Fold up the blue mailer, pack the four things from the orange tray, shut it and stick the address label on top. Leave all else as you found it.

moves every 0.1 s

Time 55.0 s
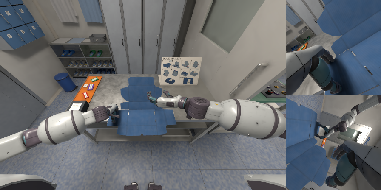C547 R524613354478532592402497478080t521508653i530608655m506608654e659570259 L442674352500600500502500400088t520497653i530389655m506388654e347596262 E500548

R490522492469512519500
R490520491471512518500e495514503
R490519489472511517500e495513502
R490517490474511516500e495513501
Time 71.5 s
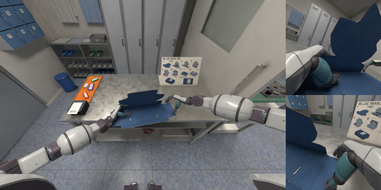C547 R562673372452587489475499597102t521498654i530618655m507622654e653573272 L472675366587541526508541409041t530466651i530404655m505405655e360619251 E500548

R502503480498505500500 Lt488521502i500497500
R502503479498505500500m498494500 Lt486524502
R502504479498505500500m498493500 Lt484526501
R501504479498505500500m498493500 Lt482526500
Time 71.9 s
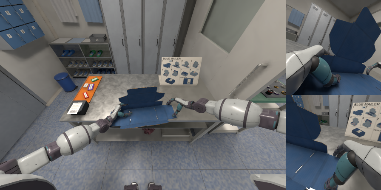C547 R563673364451587493482498598102t521498654i530618655m506621654e656571266 L472674366588541526508540409048t530471653i530401655m505403655e360618251 E500548

R500504479497505500500 Lt481527499
R500504480497505500500m499493501 Lt479527498i500501499
R500504483498504500500 Lt477528497
R500504486498504500500m499492501 Lt476527497
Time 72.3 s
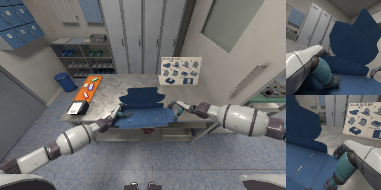C547 R563673357450587496489498599101t521498654i530618655m506620654e659574257 L472673366588540525508540409053t529476653i530402654m505403655e360618251 E500548

R499504488 Lt482520499m500501500
Rm499492500 Lt491501500i500505500m500504499
R499504497497501500500 Lt493487498i500512499m501507498
Rm499492500 Lt494478496i500518498m501509498
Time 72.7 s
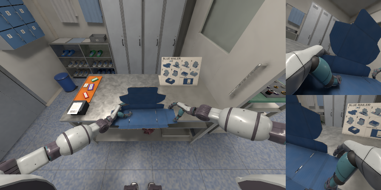C547 R563673354450587498492498600101t521498654i530618655m506619654e660575253 L472674365588541525508539408045t532472652i530407654m506407654e359618251 E500548

Lt491488498i500510499m500504499
Rm499493501 Li500508499m500506500
R499504498498500500500 Lt494505502i500504500m500505501
L500501500500500500500t493507502i500502501
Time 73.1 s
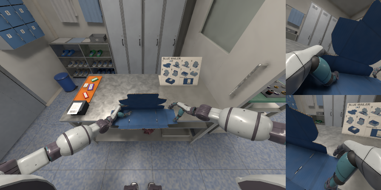C547 R563673354450587497492498600099t521498654i530618655m506616654e660575253 L472675365587542525507540409023t528459650i530416653m506415653e360619250 E500548

L500501500t494505501i500503500m500503500
Rm499496500 Lt494503501i500504500m500504500
Rm499497500 Lt495501501
Rm499498500 L500500500i500504500
